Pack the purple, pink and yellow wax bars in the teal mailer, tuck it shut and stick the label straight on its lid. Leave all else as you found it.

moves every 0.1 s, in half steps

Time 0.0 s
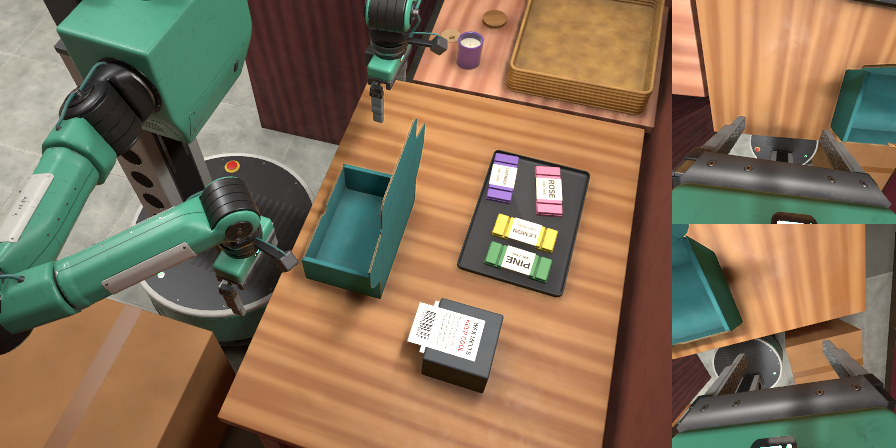C557 R449740386500600500459500409110e362699357 L510739488500600500459500409110e529697579

R499498502 L499498502
R499492502 L499492502
R499478502e504480500 L499478502e500482500
R498460504e504464500 L499462502e500468500
R498452504e504460500 L498454504e500460500
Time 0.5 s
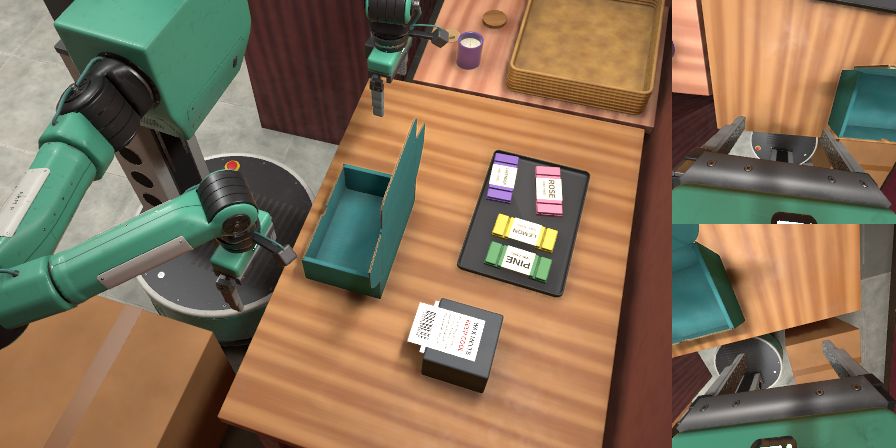C557 R448735386500600500459500409110e362696357 L510734488500600500459500409110e529693579

R498458504e505464498 L498460504e501464498
R499466502e503462499 L499466502e501466498
R499480502e503470499 L499480502e500476500
hold
hold
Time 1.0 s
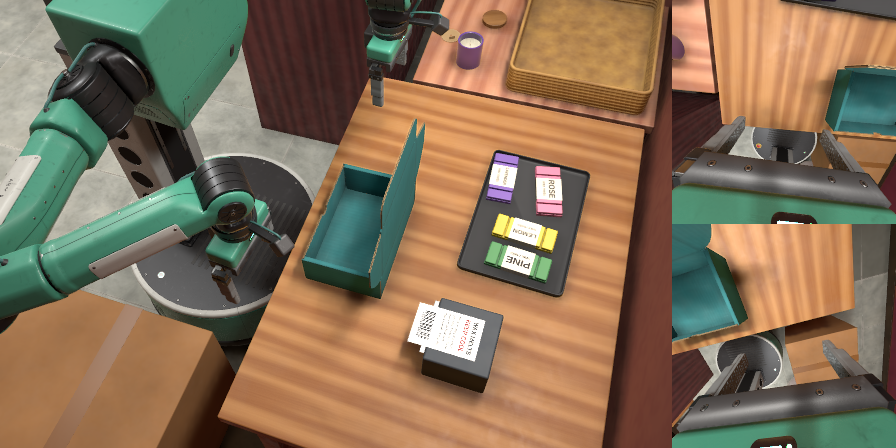C557 R448729386500600500459500409110e362688357 L510728488500600500459500409110e529685579

hold
hold
hold
B500499494
B500498479
B500497461
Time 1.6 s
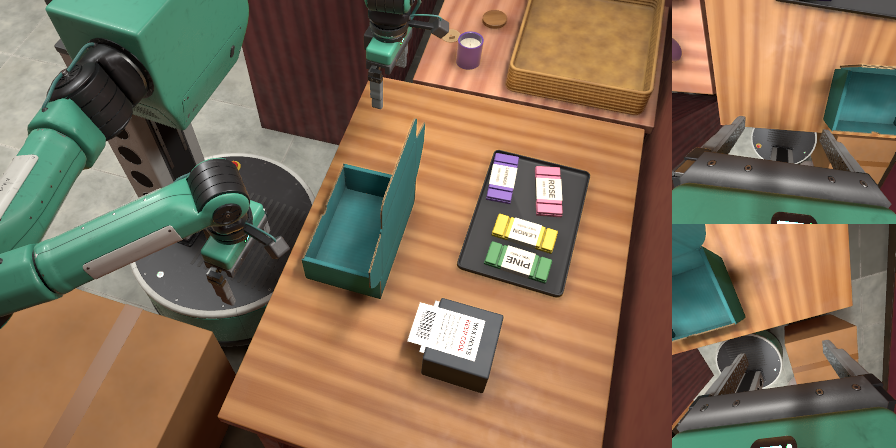C557 R445729385500600500457500410110e357688357 L509728485500600499457499410110e530685575

B500496447
B499495439
B499494437
B499495441
B500496451
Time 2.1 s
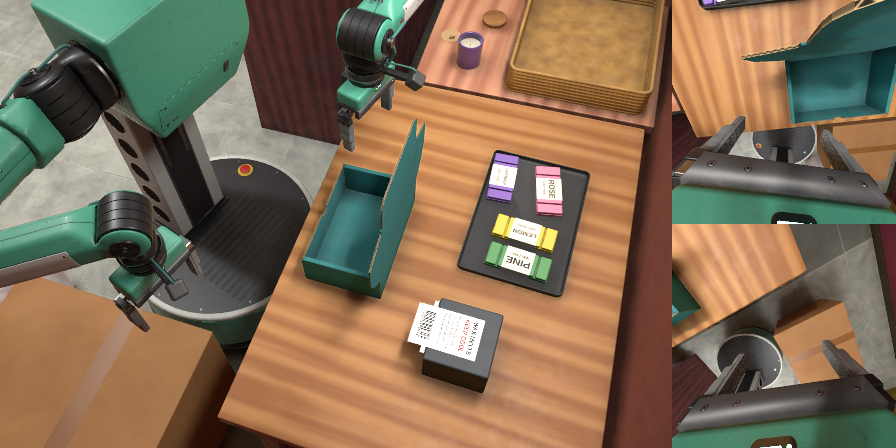C557 R413729373500600500438500421110e322688366 L497728457500600500438500421110e537685541

B500497465
B500499484
hold
hold
hold
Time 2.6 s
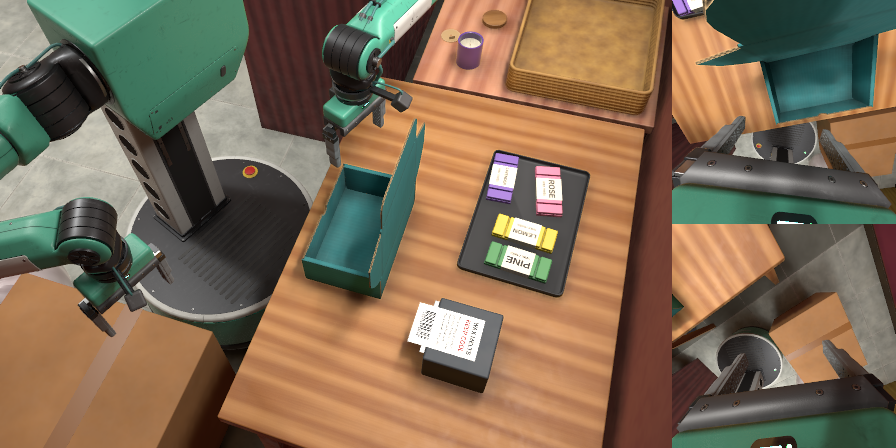C557 R404729372500600500434500425110e312688369 L493728450500600500434500425110e538685531

hold
L504504515
L509512536500498500500
R502496505 L516524563500494500500
L523532585500494500460
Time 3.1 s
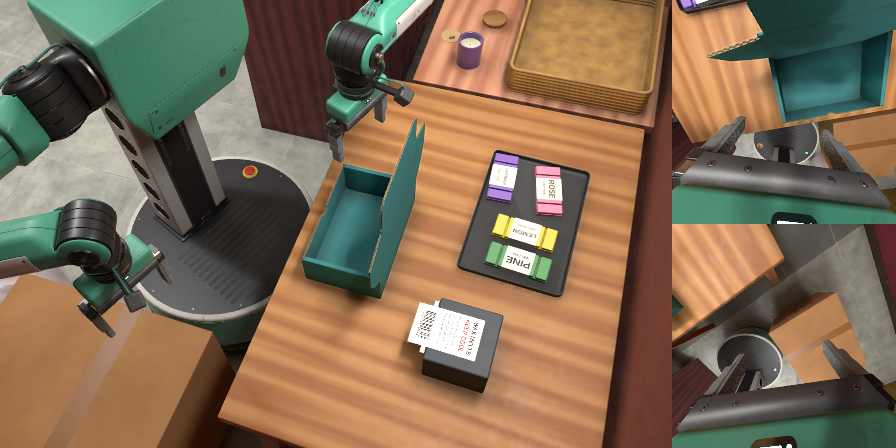C557 R404729371500600500434500425110e312688369 L495731457500600500435500424110e540687538

L526538597500492500460
L526540602500492500465
L527542603500492500500
L529540599500492500500e486520614
L537534583502492501500e484514606
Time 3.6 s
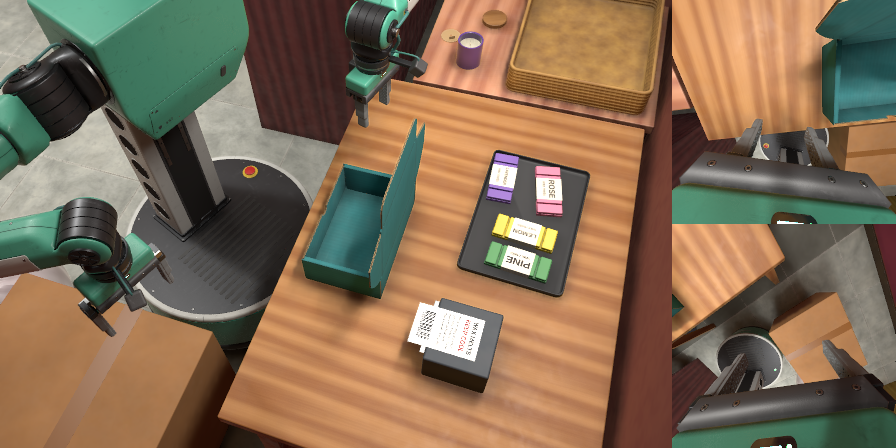C557 R404729372500600500434500425110e312688369 L502742483500600499441499420062e539695569

L549528560502494501500
L567522526500494500500
L583514499500492500500
L596508478500492500500
L600504465501492498500
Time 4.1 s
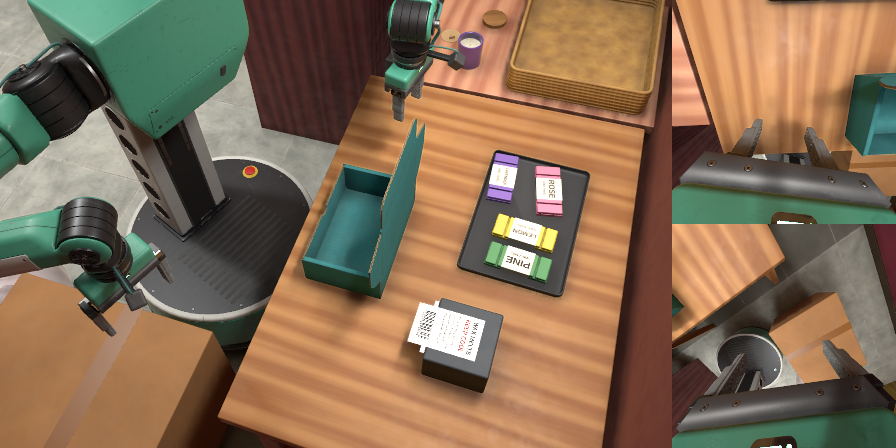C557 R404729372500600500434500425110e312688369 L522748488499600499446499416062e537698581

L603502459501492498500e511500465
L604502460501492498500e512498461
L604502460498492499500e512500457
L603502457498492499500e511502450
L603500457499492497500e509498442
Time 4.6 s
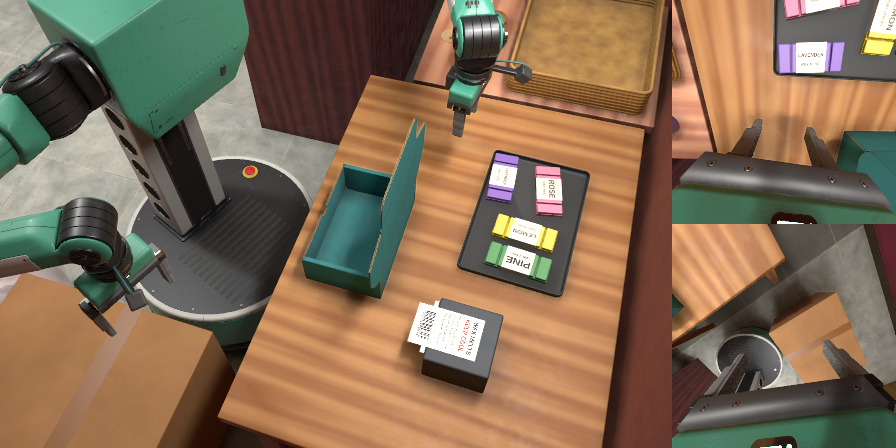C557 R404729372500600500434500425110e312688369 L550749478499600500453499412062e539698570

L598498455499492497500e510498434
L585492446499494497500e508496424
L568486433499494497500
L544476419499492497500
L525468408498492499500
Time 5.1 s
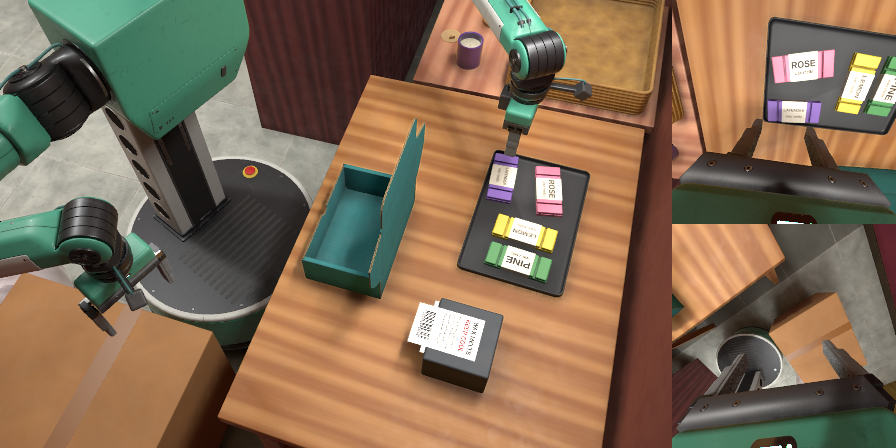C557 R404729372500600500434500425110e312688369 L571747462500600500459500409062e541697550

L510462398498492499500
L500460395499492497500
L498464405501494498500e477476388
L498470423501496498500
L499476448498496499500
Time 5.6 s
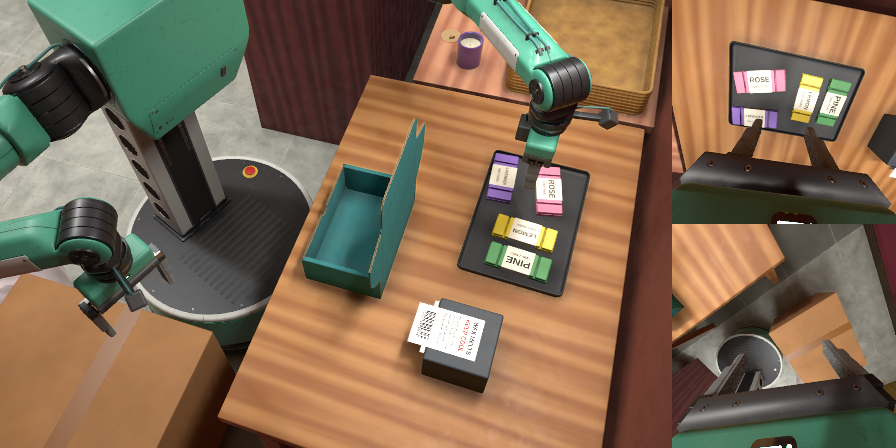C557 R404729371500600500434500425110e312688369 L573738437500600500464500407062e537692523

L497486470
L499494488
hold
L499498502
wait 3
L498498504
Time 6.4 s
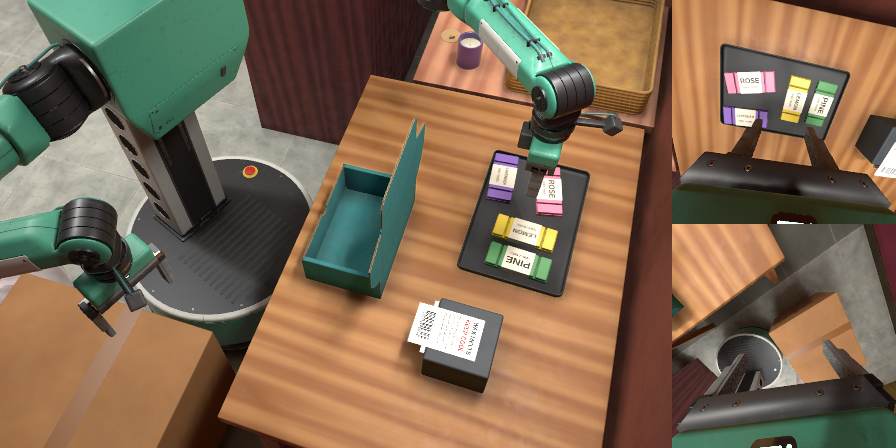C557 R404729372500600500434500425110e312688369 L572737432500600500465500406062e535691518

L500496504
L500496504
hold
hold
L498512499
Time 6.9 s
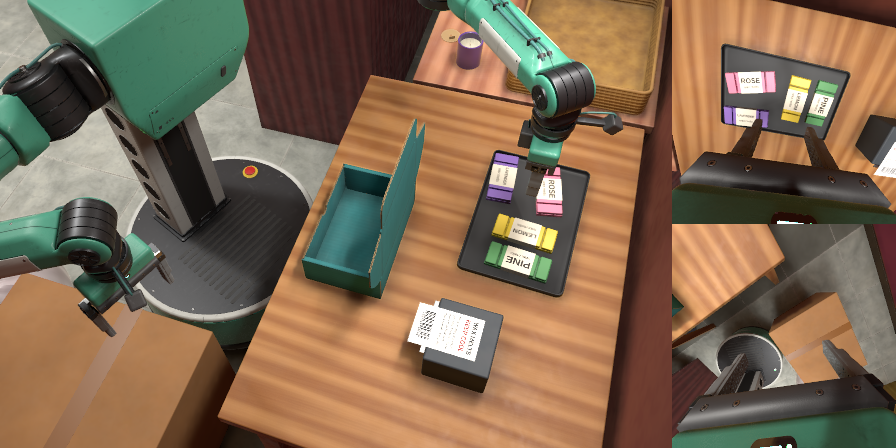C557 R404729372500600500434500425110e312688369 L572736433500600499465499406062e535691518

L496528496500502500500
L495552488500504500500
L493570483500506500500
L494582481500506500500
L494584481500506500500e488538470
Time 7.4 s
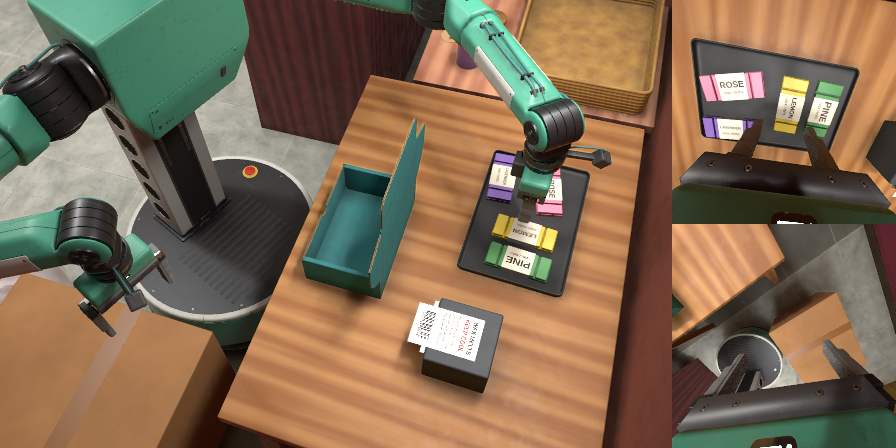C557 R404729372500600500434500425110e312688369 L571754428499600500461500408062e534699515

L495582488e489536477
L496574496e491536487
L498560499
L499548502500502500497
L499532502
